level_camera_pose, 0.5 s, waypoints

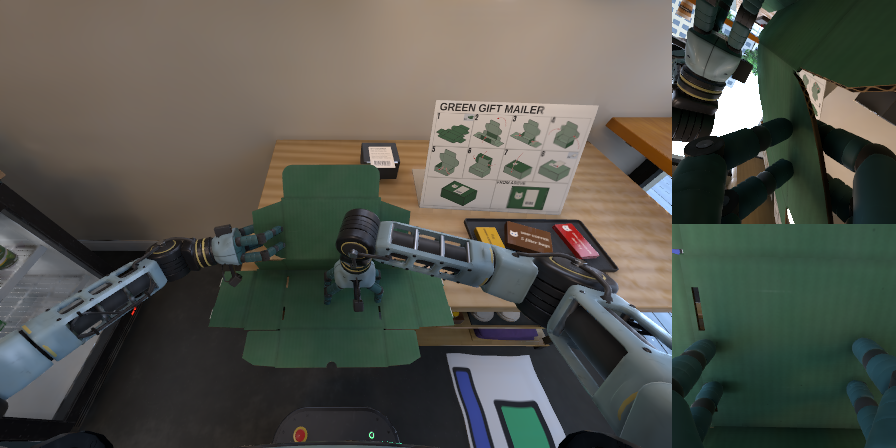R 39 564 265, 0 100 0, -100 0 -4, 100, tips 18 -58 131, 19 58 131, -19 59 131, -19 -58 131. L -123 450 339, 96 2 27, -24 50 83, 1, tips 18 15 130, 19 -2 125, -19 0 127, -19 17 129. Base. Head 0 50. Camera 1380, 0 77 64, 100 0 0
R510641316500600500400500496100t500500500i500500500m500500500r500500500 L469613335596502527476550583001t500500500i500500500m500500500r500500500 B500500500 E500500

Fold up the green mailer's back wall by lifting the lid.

R510643316500600500400500496102t500501501i500503500m500501500r500502501 L471598343597523504486544589001t500499498i500499500m500499500r500496499
